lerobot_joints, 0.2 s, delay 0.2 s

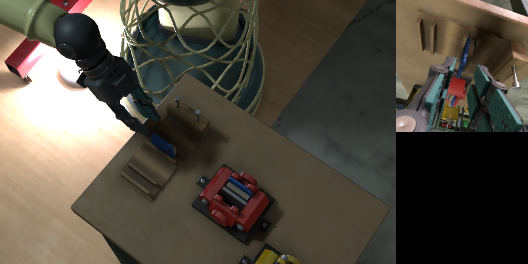R joints 117 40 71 127 94 44 -158, 608 52 122, 23 52 -82, -91 41 0, 28. Torso joints 535. Camera 1081 286 1226, -39 -9 -92, -22 97 -1
{"j1.pos": 117.0, "j2.pos": 40.0, "j3.pos": 71.4, "j4.pos": 126.6, "j5.pos": 93.8, "j6.pos": 44.4, "j7.pos": -157.9, "grip.pos": 25, "t1.pos": 534.9}

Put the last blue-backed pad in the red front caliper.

{"j1.pos": 115.0, "j2.pos": 35.0, "j3.pos": 71.3, "j4.pos": 123.2, "j5.pos": 91.6, "j6.pos": 44.0, "j7.pos": -156.1, "grip.pos": 19, "t1.pos": 535.0}
